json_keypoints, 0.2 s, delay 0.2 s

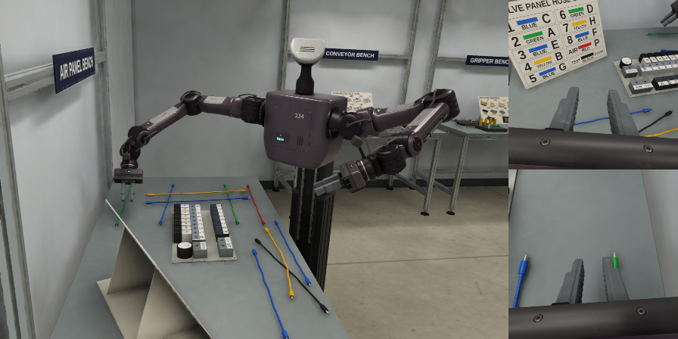R 507 -509 103, 48 47 -74, 73 -68 5, 22. L 498 309 346, 44 -76 -47, -87 -50 0, 33. Base. Camera 1532 790 742, -79 -54 -30, -57 82 5
{"right": {"points": [449.1, -565.2, 192.3, 491.6, -495.1, 102.3, 522.0, -523.3, 104.3]}, "left": {"points": [444.9, 400.3, 403.2, 474.6, 295.4, 346.5, 520.6, 322.0, 346.2]}, "base": [0.0, 0.0, 0.000]}

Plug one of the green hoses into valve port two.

{"right": {"points": [447.8, -614.7, 148.7, 497.8, -539.7, 66.9, 526.1, -570.1, 66.9]}, "left": {"points": [445.0, 400.0, 403.1, 474.6, 295.0, 346.5, 520.6, 321.6, 346.3]}, "base": [0.2, 0.1, 0.001]}
